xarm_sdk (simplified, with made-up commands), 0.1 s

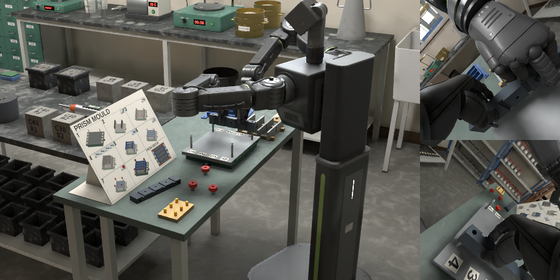R 297 120 912, 1 1 -100, -34 94 1, 14, tips 11 26 104, 15 52 105, 7 52 104, -8 36 47, -18 35 43. L 390 152 913, 1 1 -100, -34 94 1, 14, tips 12 -26 104, 18 -52 105, 2 -52 105, -9 -36 47, -18 -35 43. Base. Camera -1261 1658 1815, 69 -60 -41, -66 -75 -1
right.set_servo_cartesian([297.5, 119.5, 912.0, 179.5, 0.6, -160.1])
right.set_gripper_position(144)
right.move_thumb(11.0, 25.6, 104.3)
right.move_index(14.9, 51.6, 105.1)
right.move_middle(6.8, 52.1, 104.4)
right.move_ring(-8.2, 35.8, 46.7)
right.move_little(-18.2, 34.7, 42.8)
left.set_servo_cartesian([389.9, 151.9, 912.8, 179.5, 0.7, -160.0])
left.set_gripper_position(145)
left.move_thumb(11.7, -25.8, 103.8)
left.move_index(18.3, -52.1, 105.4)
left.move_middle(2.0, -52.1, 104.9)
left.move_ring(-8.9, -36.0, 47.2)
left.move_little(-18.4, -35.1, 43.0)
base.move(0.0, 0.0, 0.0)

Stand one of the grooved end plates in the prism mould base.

right.set_servo_cartesian([297.4, 119.0, 903.4, 179.5, 0.7, -160.1])
right.set_gripper_position(0)
right.move_thumb(16.2, 62.6, 85.1)
right.move_index(16.9, 31.8, 96.5)
right.move_middle(3.9, 34.1, 94.4)
right.move_ring(-8.3, 35.1, 47.3)
right.move_little(-17.7, 34.2, 43.2)
left.set_servo_cartesian([389.7, 151.5, 904.0, 179.5, 0.8, -160.0])
left.set_gripper_position(6)
left.move_thumb(14.3, -60.3, 85.0)
left.move_index(16.4, -31.1, 96.3)
left.move_middle(4.1, -36.0, 95.6)
left.move_ring(-8.6, -35.8, 46.9)
left.move_little(-18.1, -35.1, 43.0)
base.move(0.1, 0.0, 0.0)
